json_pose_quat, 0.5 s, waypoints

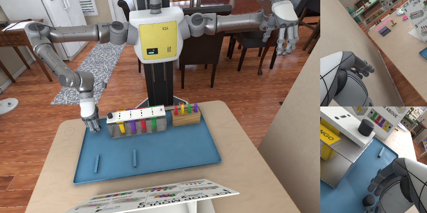R 532 -374 758, -1 0 -100, 100 1 -1, 29, tips 15 28 134, 25 73 136, 7 74 135, -11 44 71. L 539 405 1086, 0 0 -100, -100 0 0, 104, tips 9 10 133, 25 -112 135, 7 -113 135, -11 -113 131. Base. Camera 1146 -93 1403, -73 5 -68, 12 99 -6
{"right": {"position": [0.532, -0.374, 0.758], "rotation": [0.003, -0.705, -0.709, 0.001], "gripper": 0.029, "thumb": [0.015, 0.028, 0.134], "index": [0.025, 0.073, 0.136], "middle": [0.007, 0.074, 0.135], "ring": [-0.011, 0.044, 0.071]}, "left": {"position": [0.539, 0.405, 1.086], "rotation": [0.002, 0.707, -0.707, -0.001], "gripper": 0.104, "thumb": [0.009, 0.010, 0.133], "index": [0.025, -0.112, 0.135], "middle": [0.007, -0.113, 0.135], "ring": [-0.011, -0.113, 0.131]}, "base": [0.000, 0.000, 0.000]}

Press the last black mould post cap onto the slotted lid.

{"right": {"position": [0.532, -0.373, 0.752], "rotation": [0.002, -0.705, -0.709, 0.001], "gripper": 0.000, "thumb": [0.018, 0.055, 0.127], "index": [0.024, 0.057, 0.132], "middle": [0.006, 0.058, 0.131], "ring": [-0.011, 0.044, 0.068]}, "left": {"position": [0.539, 0.404, 1.086]}}
